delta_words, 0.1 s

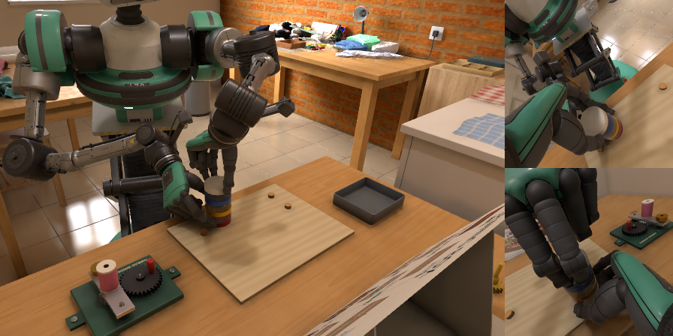R -62 453 646, 78 62 -10, -13 0 -99, 34, tips 16 13 125, 14 79 125, 6 45 63, -10 43 55, -22 42 50. L -55 376 645, -1 100 0, 53 1 -85, 50, tips 17 -14 124, 23 -79 125, 5 -79 125, -10 -43 56, -22 -42 51. Base. Camera 478, 2 47 88, 100 -4 0

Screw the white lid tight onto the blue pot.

R right 0 tipaway 0 open 4t500497499i500504500m500500501r500499500l500500500 L up 1 tipaway 0 open 6t499504500i500496500m500496500r500500500l501501501 B500500500
